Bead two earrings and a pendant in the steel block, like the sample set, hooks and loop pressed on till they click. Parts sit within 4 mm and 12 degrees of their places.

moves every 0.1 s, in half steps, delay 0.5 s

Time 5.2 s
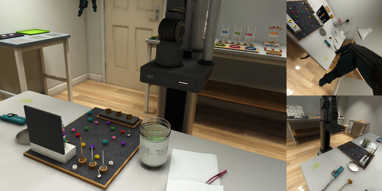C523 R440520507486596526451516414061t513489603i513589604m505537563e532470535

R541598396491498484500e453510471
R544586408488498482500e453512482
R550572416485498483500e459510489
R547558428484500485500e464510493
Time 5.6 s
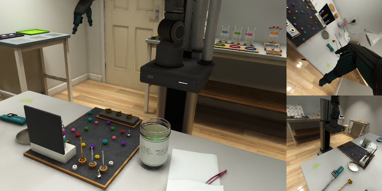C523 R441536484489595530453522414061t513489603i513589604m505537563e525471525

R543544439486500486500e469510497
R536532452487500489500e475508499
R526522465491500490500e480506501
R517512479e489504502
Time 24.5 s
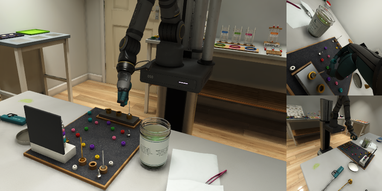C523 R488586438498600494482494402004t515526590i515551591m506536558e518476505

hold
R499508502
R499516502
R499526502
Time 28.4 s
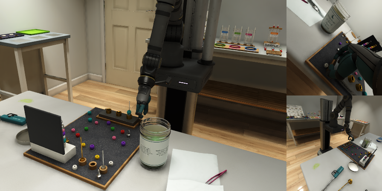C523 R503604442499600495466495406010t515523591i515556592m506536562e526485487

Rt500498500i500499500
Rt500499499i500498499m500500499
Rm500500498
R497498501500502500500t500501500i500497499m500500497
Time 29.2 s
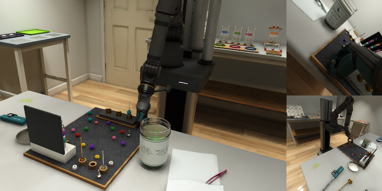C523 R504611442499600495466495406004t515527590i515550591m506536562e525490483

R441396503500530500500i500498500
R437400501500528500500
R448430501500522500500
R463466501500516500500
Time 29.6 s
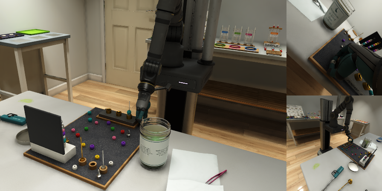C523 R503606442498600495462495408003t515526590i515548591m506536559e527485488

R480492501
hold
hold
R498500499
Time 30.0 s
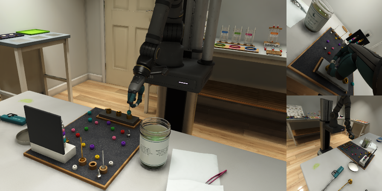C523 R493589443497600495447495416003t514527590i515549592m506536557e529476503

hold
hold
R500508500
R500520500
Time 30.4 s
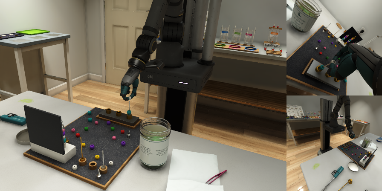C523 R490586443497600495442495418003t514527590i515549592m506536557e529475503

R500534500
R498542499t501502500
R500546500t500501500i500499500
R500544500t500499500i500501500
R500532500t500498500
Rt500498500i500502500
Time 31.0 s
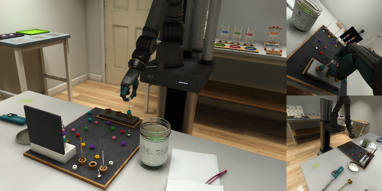C523 R490588443497600496443495418003t514527590i515549592m506536557e528477500

Rt500497500i500503500
Rt499497500i499504500
Rt500499500i499504499m500500502
R498496499m500500504
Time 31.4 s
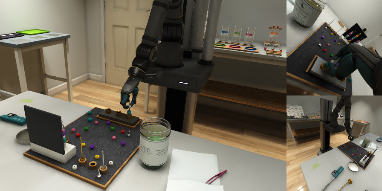C523 R490596443497600496443495418004t515526590i515549592m506536557e527481493

R498480499500502500500
R499464497500504500500t500498500i500503500m500500503
R498452482500508500500
R497456463500510500500
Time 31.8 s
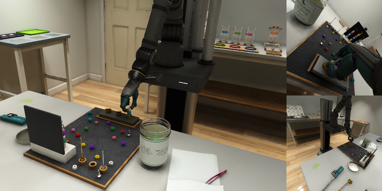C523 R490597443497600495442495418009t514523590i515553592m506536557e526481493

R495480429500512500500
R494510405502512501500
R491530389502512501500
R493538386500512500500
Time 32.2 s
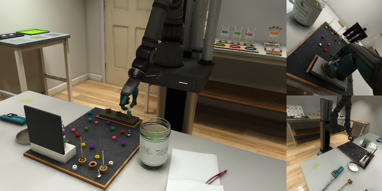C523 R490594442497600495441495419010t514523590i514556592m506536562e528479496

R493536390498512499500
R494536399498512499500
R494534427
R496534455499506502500
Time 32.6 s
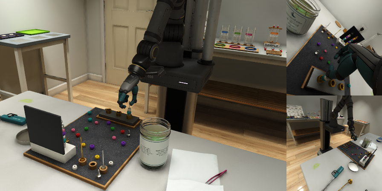C523 R489591430497600497436495424012t514522590i515557592m506536562e535484488

R497524480
hold
hold
hold
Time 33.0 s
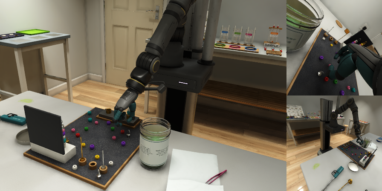C523 R488598411497600497430496429012t514522590i515557592m506536562e540498476

hold
R497514501
R497528501
R497538501
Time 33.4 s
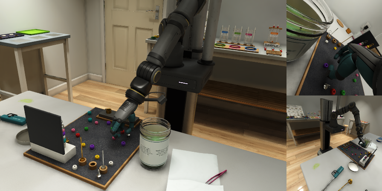C523 R488601407496600497429495430012t514522590i515557592m506536562e542502473

R499538502t500503500i500497500
R499534502t500505500i500495500
R499528502i500495500
Ri500495500
R500508500i500497500
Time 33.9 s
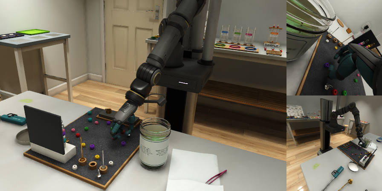C523 R488604407496600497429495430012t514522590i515557592m506536562e541504472

Rt500501500
Rt500498499i500498499
Rt500499499m500500498
R499498502t501500500i501497499
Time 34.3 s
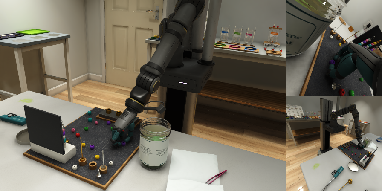C523 R488610407496600497429495430006t514526590i515553592m506536562e540507470

R499482502500498500500m500500497
R500464506500496500500t500501500
R500444528500492500500t500502499m500500498
R502434555500490500500t500503499
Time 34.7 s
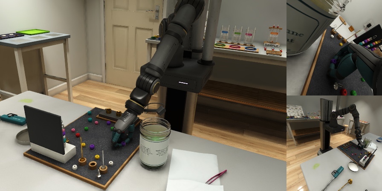C523 R488611407496600497429495430005t514526590i515551591m506536562e540508470

R503432581501488498500m500501499
R504436594501488498500i500498500
R503438602500486500500
R505440603500486500500
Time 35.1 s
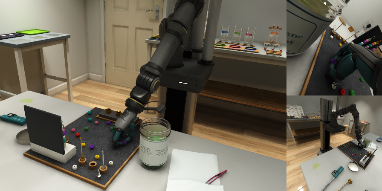C523 R488607408496600497430495429005t515525590i516549591m506536559e539503472

R504442600500488500500
R503450591501490498500
R502472572503492499500
R501494548
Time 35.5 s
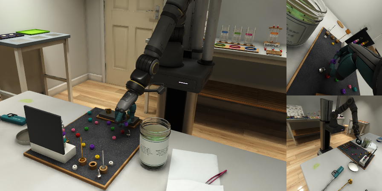C523 R489596421497600496435495424004t515526590i516550592m506537558e533486485

R500506523
R499506508500498500500
hold
hold
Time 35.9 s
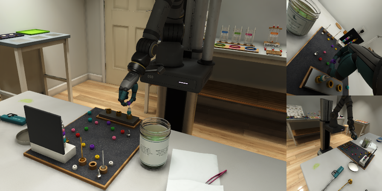C523 R490586438497600495441494420004t515526590i515550592m506537558e529476502

hold
R500508500
R500516500
R500526500
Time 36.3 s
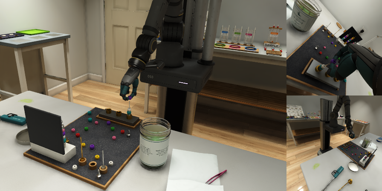C523 R490586443497600496443495418004t515526590i515550592m506537558e528475503

R498532499
R498536499t500501500i500499500
R498534499t500499500i500501500e498520467
R498524499t500498500
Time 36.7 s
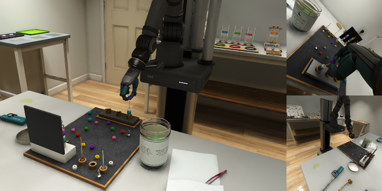C523 R490587443497600496443495418004t515526590i515550592m506537558e528476502

Rt500498500i500502500
Rt500497500i500503500
Rt500497500i500505500
Rt500499500i499504499m500500502
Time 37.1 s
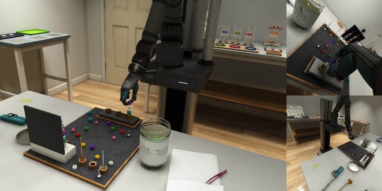C523 R490593443497600496443495418005t515526590i515550592m506537558e527479497

R500496500m500499503
R500482500500496500500m500499504
R499464497500490500500i500501500
R495448490501482498500
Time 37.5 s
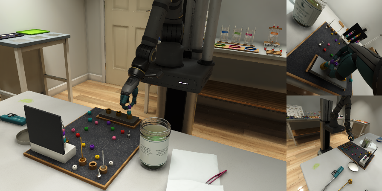C523 R490595443497600496443495418009t515523590i515552592m506537558e527480495

R490444477501474498500
R478474451500470500500
R469512426500468500500
R465544409500468500500
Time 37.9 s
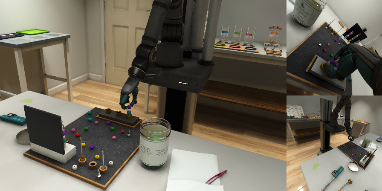C523 R490593443497600496444495417011t515522590i514556591m506536561e527478498

R464552405500468500500
R466552410498470499500
R470550417498472499500
R476544439498480499500
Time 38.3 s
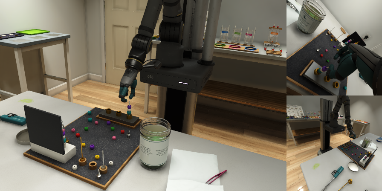C523 R488586437498600496457495410011t515523590i515556592m506536562e520478501

R485538462498488499500
R494524483
hold
hold
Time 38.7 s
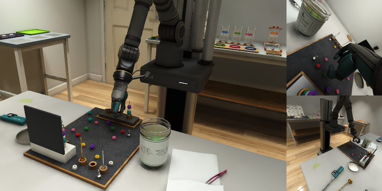C523 R482595421499600496475496403011t515523590i515556592m506536562e503490493

hold
R499514502
R499528502
R500540500
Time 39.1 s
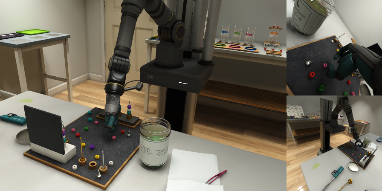C523 R479601414499600495482495402011t515523590i515556592m506536562e497496491

R500540500t500503500i500497500
R500536500t500505500i500495500
R497528501
R497518501i501495500
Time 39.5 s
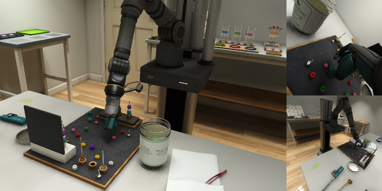C523 R479603415499600495482495402011t515523590i515556592m506536562e497497490

hold
Rt500501500
Rt500498500
Rt500499500i500498499m500500498
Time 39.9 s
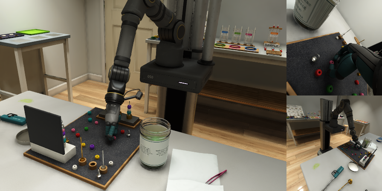C523 R479610414499600495482495402005t515526590i515552592m506536562e498501486

R500498500t500500499i500497499
R501480503500502500500t500501499m500500497
R502456505500506500500t500502500
R511430528500510500500m500500498
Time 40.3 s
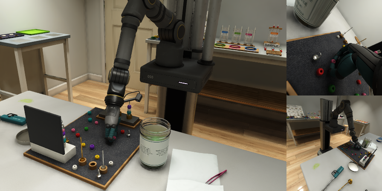C523 R479611414499600495482495402003t515527590i516550592m506536562e498501485

R520416553500512500500
R529416580500514500500
R535424597500516500500t501503499m500501499
R539430603500516500500
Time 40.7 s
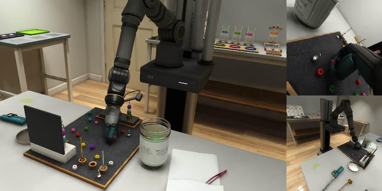C523 R479608415499600495481495402003t514526590i515548591m506536559e499499487

R537438598501514498500
R530462578503510499500
R520488555503506499500
R511502528
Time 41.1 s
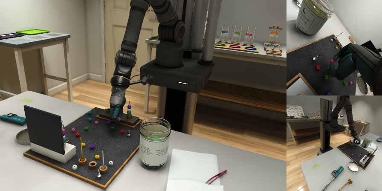C523 R484594427498600495473495404003t514527590i515549591m506536558e509485496

hold
R499502502
hold
hold
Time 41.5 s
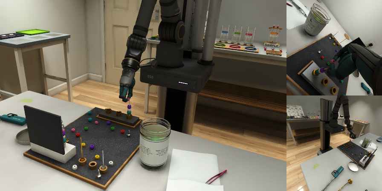C523 R489586441498600495466495406003t515527590i515549591m506537557e518476507

R500508500
R500518500t500502500
R499528502t500501500i500499500
R498530499t500499500i500501500
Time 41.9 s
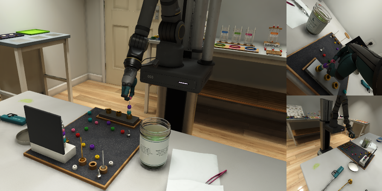C523 R490586443498600495466495406003t515527590i515549591m506537557e519475507

R497522501t500499500
Rt500498500i500502500
Rt500497500i500503499
R500500500t500497500i500503500
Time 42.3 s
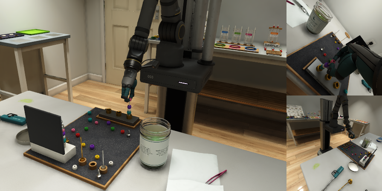C523 R490589443499600495466495406003t515527590i515549592m506537557e518477505

Rt500499500i499504500m500500502
R500496500m500500503
R500480500500494500500m500499504
R500464496500484500500t500498500i500503500
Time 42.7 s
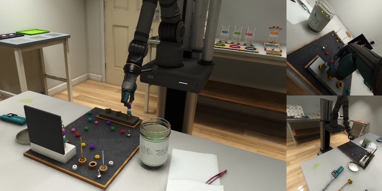C523 R490592443498600495466495406006t515525590i515551592m506537557e517478503

R500462477500472500500
R499474452500462500500m499500501e466506510
R500500423500456500500e441528479
R501526404500454500500
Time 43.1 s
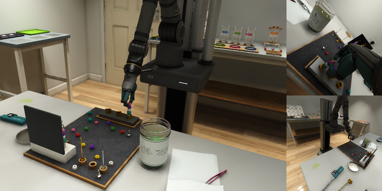C523 R490591443499600496467495406009t515524590i514555592m506537560e517477504

R503546403500456500500
R501556415498462499500
R503554443498474499500
R502548468
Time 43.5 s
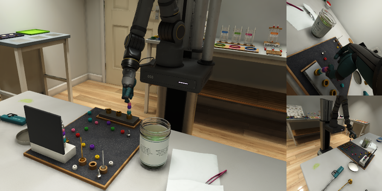C523 R490586436499600495486495401012t515522590i515557592m505536562e512478506

R500530489
hold
hold
hold
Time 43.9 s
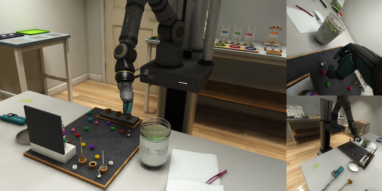C523 R491595421501600495510495401012t515522590i515557592m505536562e500489496

R500518500
R500536500
R498548499
R498544499t500503500i500497500
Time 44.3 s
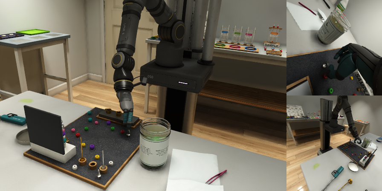C523 R491599419501600495511495401012t515522590i515557592m505536562e498492494

R498540499t500505500i500495500
R500532500
R498522499i501495500
Ri501495500
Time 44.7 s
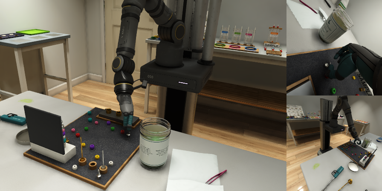C523 R491604419501600495511495401012t515522590i515557592m505536562e496496493

Rt500501500
Rt500502500
Rt500498500i500499500
Rt500500499i500497499m500500499
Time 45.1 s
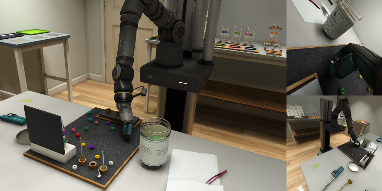C523 R491610419501600495511495401005t515527591i515553592m505536562e495500490

Rm500500498
R500498500500502500500t500502499i500497499
R502492501500514500500m501500498
R503486503500528500500i500497499m501500498
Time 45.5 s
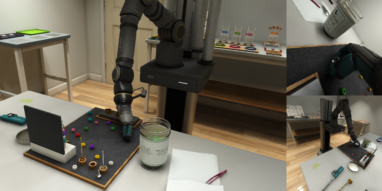C523 R491611419501600495511495401003t515527591i515550592m505536562e495500489

R503478508502552501500t500502500
R501470515502570501500m500501498
R498466523499584502500t500503499
R495464528499590502500
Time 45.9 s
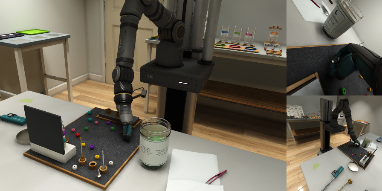C523 R491610419501600495509495401002t515527590i515548592m505536560e496499489

R497466531499592502500
R498466532502592501500
R498468533502592501500
R498466532499592502500
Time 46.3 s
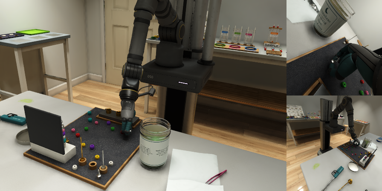C523 R491606421499600496472496404002t514527590i515547592m506537557e514492484

R501462526499590504500e705612507
R502458522497590503500e672630515
R502458522499590504500e623626515
R500462528499592504500
